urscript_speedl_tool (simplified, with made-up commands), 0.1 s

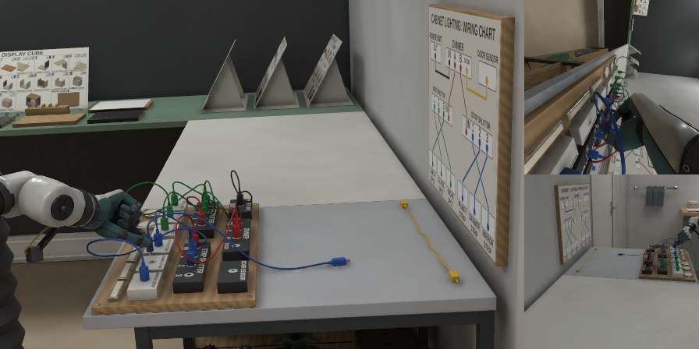R -242 459 1325, 78 59 19, -19 -7 98, 2, tips 16 34 124, 16 58 126, 7 44 64, -10 42 57, -22 41 52. Base. Camera 1363, -1 25 97, 100 6 0

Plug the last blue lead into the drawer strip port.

speedl(in_tool([0.032, 0.004, 0.034, 0.00, 0.00, 0.00]), a=5)
rq_move(255)
set_thumb([0.000, 0.000, 0.000])
set_index([0.000, 0.000, 0.000])
set_middle([0.000, 0.000, 0.000])
set_ring([0.000, 0.000, 0.000])
set_little([0.000, 0.000, 0.000])
set_base([0.000, 0.000, 0.00])
